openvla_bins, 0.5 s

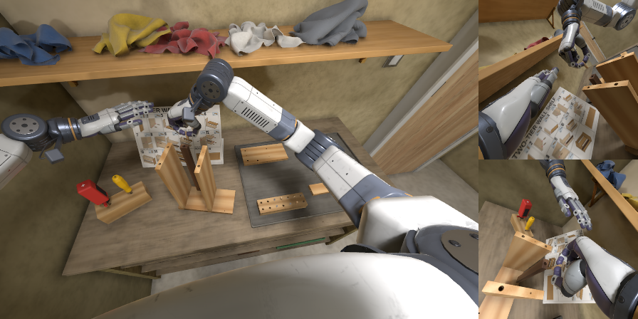R -167 -77 543, -6 60 80, -95 -29 15, 0, tips 18 35 106, 19 54 108, 7 45 65, -10 42 58, -21 41 52. L -330 -80 554, 42 25 87, -67 74 11, 29, tips 56 -104 74, 27 -144 97, 4 -153 102, -18 -145 97, -40 -123 85. Base. Head -14 52. Camera 736, 0 -61 -79

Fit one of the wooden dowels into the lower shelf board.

81 139 130 132 128 128 0 128 128 128 128 128 128 128 128 128 128 128 128 128 128 128 128 128 128 128 128 128 78 128 128 128 128 128 128 128 128 128 128 128 128 128 128 128 128 128 128 128 128
